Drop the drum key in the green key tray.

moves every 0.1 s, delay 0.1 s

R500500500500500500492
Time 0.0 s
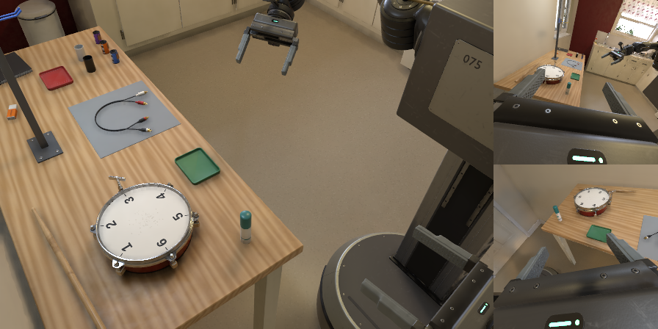C547 R508646468465550421408495538110e587587551 L547623321434507575575499566110e649647265

R494500495501503499500
R485501488501506497484
R476503480502510495500
R467504473504514493491
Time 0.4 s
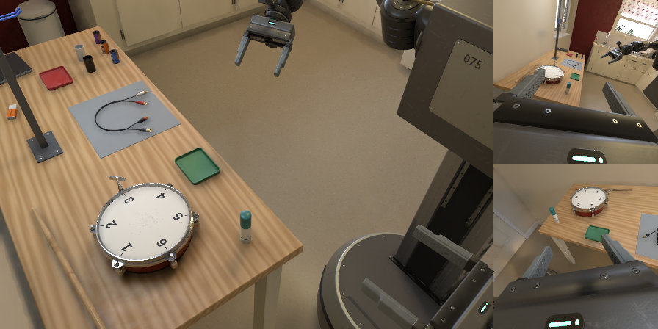C547 R503647464461553425411498545094e579588551 L547623321434507575575499566110e649647265

R463504469504517492500
R462504468504518492492
R463504468505517493500
R463504468505517493492
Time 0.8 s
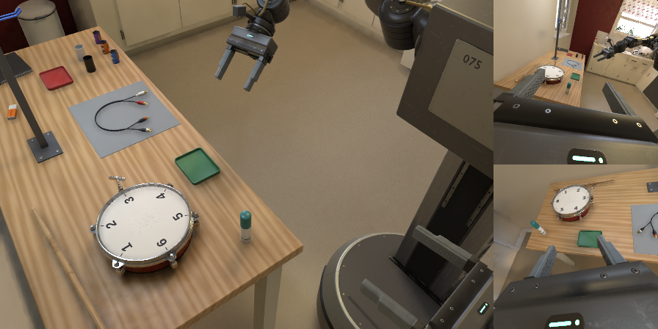C547 R487649450451562439425505566077e552591545 L547623321434507575575499566110e649647265

R462505468504518492500
R461505468504518492492
R466505472504517493500e427559442
R472504477504514494500e444536442
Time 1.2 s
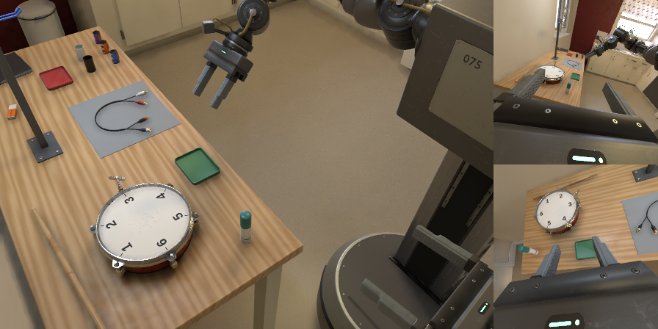C547 R471651438446571455444509582061e521613527 L546623321434507575575498566110e649647265

R476502479504512495500e459508453
R478503479504512495492e467488458
R475504478504513495500e471476457 Le501498500
R471506476504514494491e474473454 Le501500499
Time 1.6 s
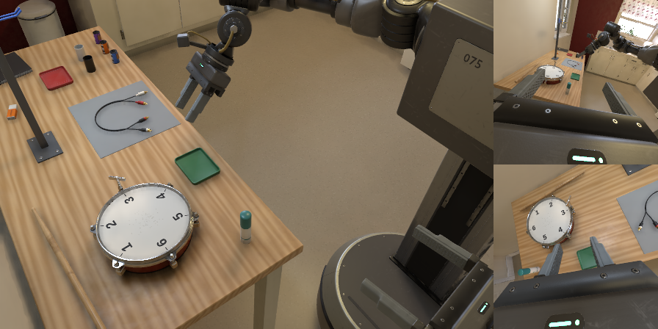C547 R461652429445577468460509591053e506611508 L547623321434507575575499566110e649647265

R467508474504516493500e475472447
R466509472505517493492e477475441
R466511471505517493500e481477437
R466514472504517493500e486476435
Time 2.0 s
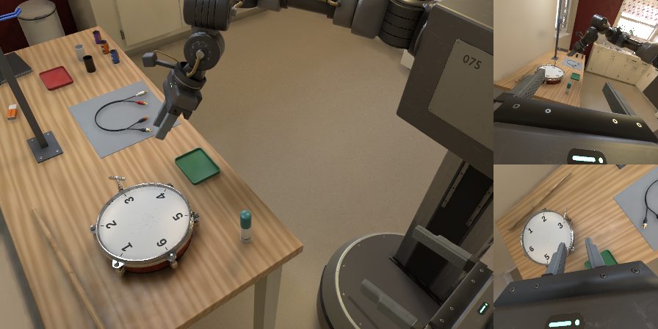C547 R446657417448585486483506598036e496600484 L546623321434507575575499566110e649646265

R466518475504517493500e492478436
R468521479504516493500e496483435
R475522486503514494500e499492445
R483519494502510496500e501497462
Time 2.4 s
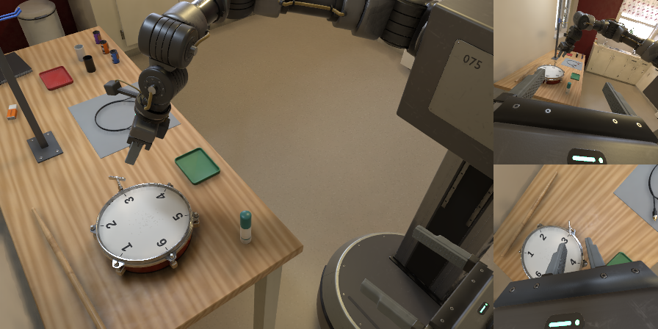C547 R433665408456590502506501600036e493594458 L546623321434507575575498566110e649647265

R491512499501506498500
hold
hold
hold
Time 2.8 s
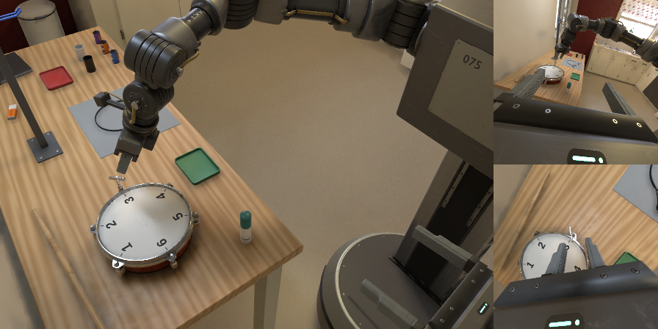C547 R431668408458591505512500599036e493594453 L547623321434507575575499566110e649647265

R494508497
R488517494500500500494
R486525495
R486526497500501500488
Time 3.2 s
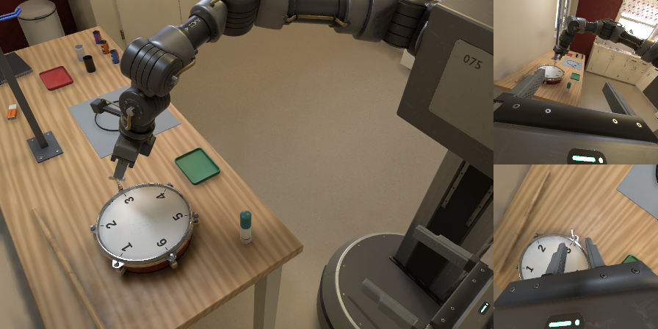C547 R427674406458591505512500599030e493598448 L547623321434507575575499566110e649647265

R489521500
R493514501500500501500
R497507500
hold
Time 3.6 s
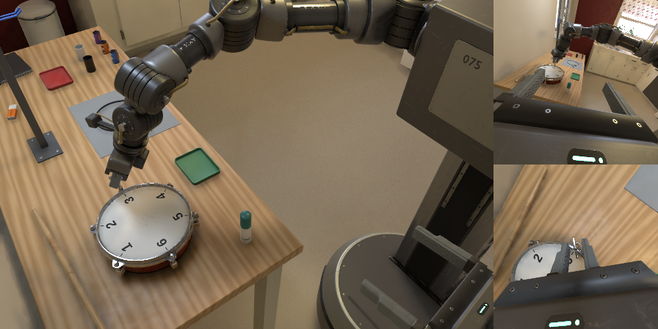C547 R423681406458591506512500599024e493603445 L547623321434507575575499566110e649647265

hold
R500499500500500500476
hold
hold
hold
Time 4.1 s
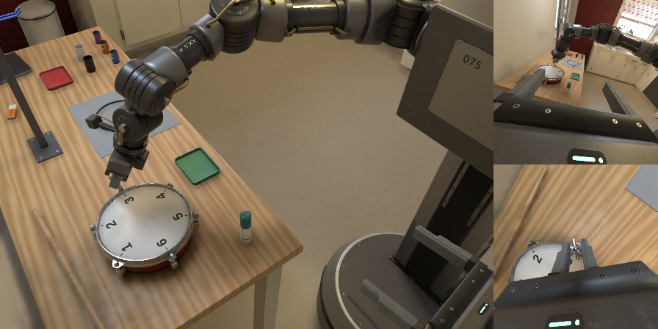C547 R423681406458591505512500599008e493603445 L547623321434507575575499566110e649647265

hold
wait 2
R500498500
R500496500
R501492499
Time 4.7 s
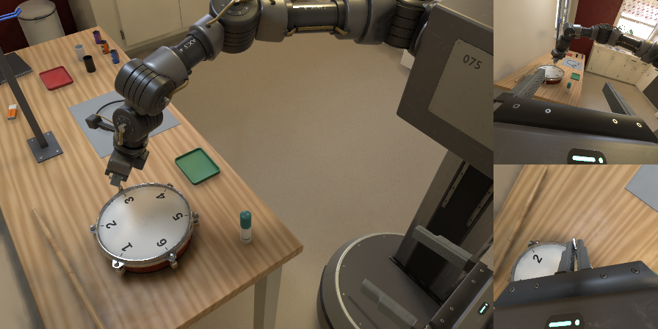C547 R423681406458591505512500599007e493603445 L546623321434507575575499566110e649647265

R501490499
R501487499
R501486500
R500486500
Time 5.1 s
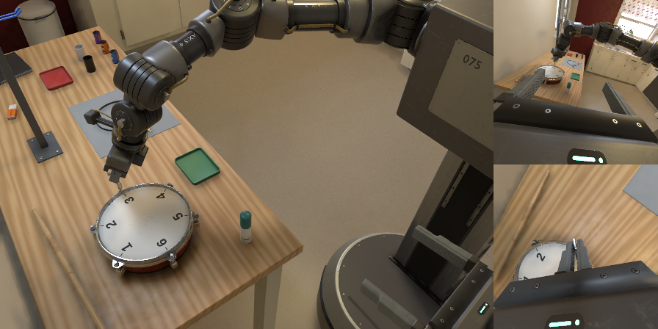C547 R424676406458591505512500599007e493600445 L547623321434507575575499566110e649647265

R500489500
R500494500
hold
R500499500
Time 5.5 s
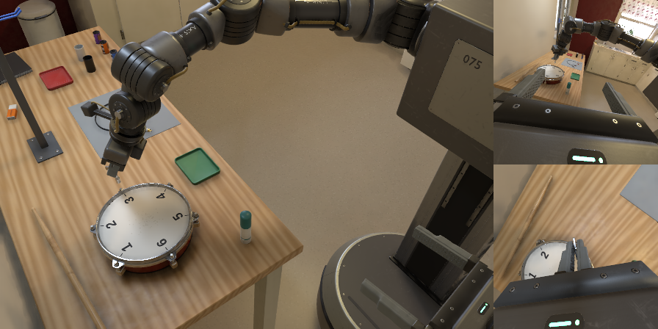C547 R424672406458591505512500599007e493598445 L547623321434507575575499566110e649647265

hold
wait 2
R509499507499500500500
R519498516498500500500
R530498525496500500500
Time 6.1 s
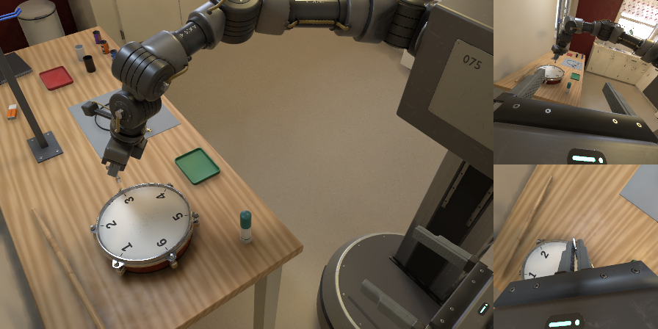C547 R426672407458591505512500599007e493597452 L546624321434507575575498566110e649647265

R537500530495500499500
R541502532493500499500e504500563
R542504533492500498500e509502565
R543508533491499498500e513508565
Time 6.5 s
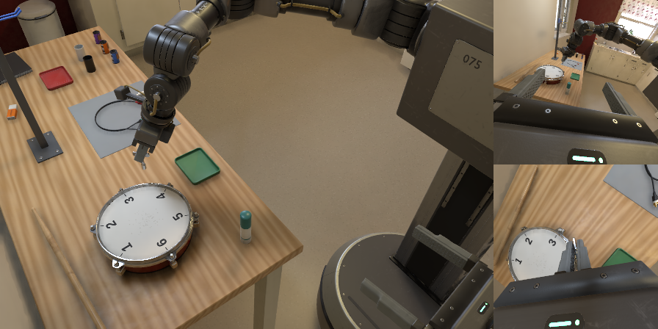C547 R442672419457590497512509599007e495597479 L546623321434507575575499566110e649647265

R542512532490499498500e517513563
R540519531489500499500e520517559
R536525528489500499500
R527531520490500499500
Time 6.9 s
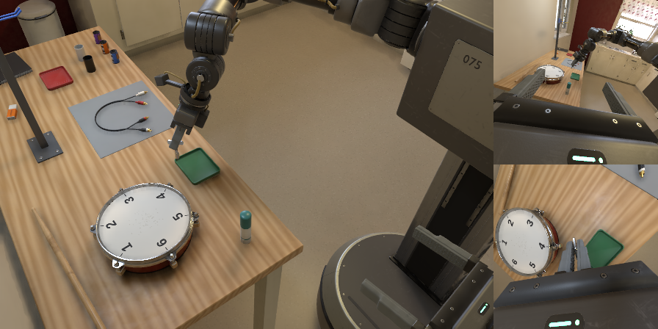C547 R459678432458589484512523597007e503604504 L547623321434507575575499566110e649647265

R517534512492500499500
R508530506495500499500
R503521502
R501511500
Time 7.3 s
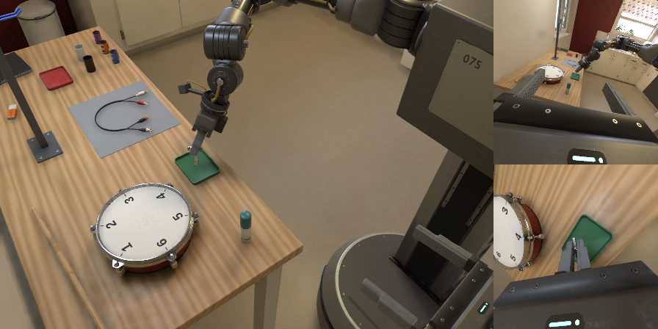C547 R465691437459588475512532594007e507610511 L546623321434507575575499566110e649647265

hold
hold
hold
R500500500500500500540
R500500500500500500540
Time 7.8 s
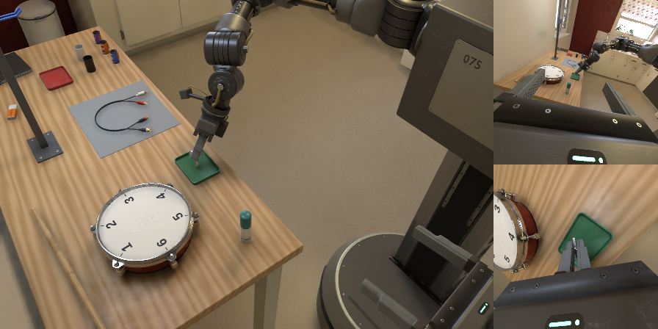C547 R465693437459588475512532594007e507611511 L547623321434507575575499566110e649647265

R500499500500500500540
R500499500500500500540
R500500500500500500537
hold
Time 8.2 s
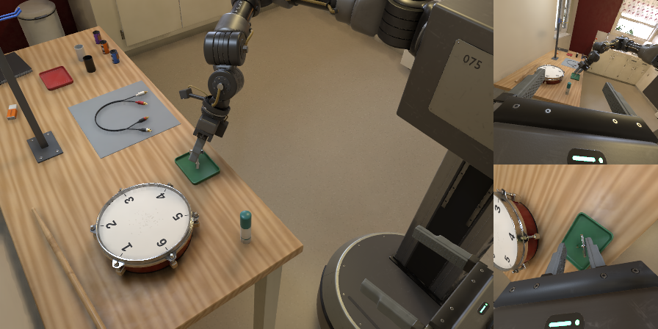C547 R465693437459588475512532594051e507611511 L547623321434507575575499566110e649647265

hold
hold
R501497501500500500513
R502493501
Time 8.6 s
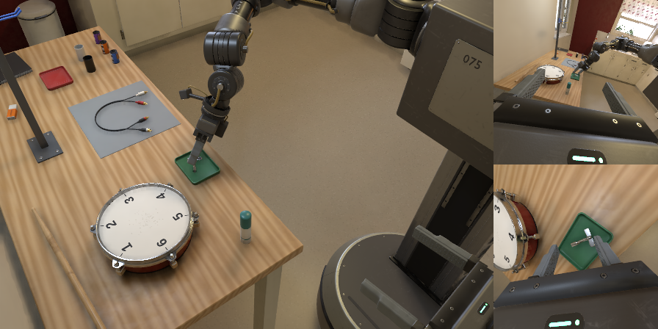C547 R465693437459588475512532594073e507611511 L547623321434507575575499566110e649647265

R503486502500500500515
R505477503
R507469504500500500517
R508463505
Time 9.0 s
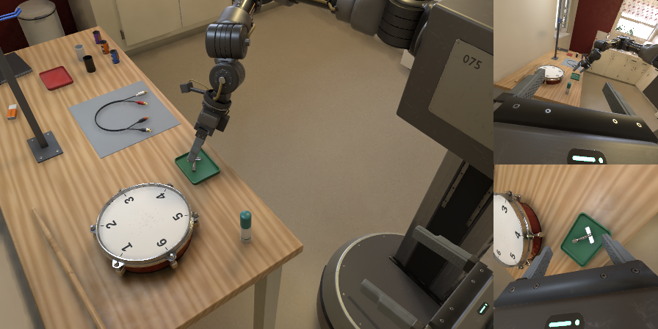C547 R467685438459588475512532594101e509608514 L546623321434507575575499566110e649647265

R508463505
R507468504
R505479503
R502491501
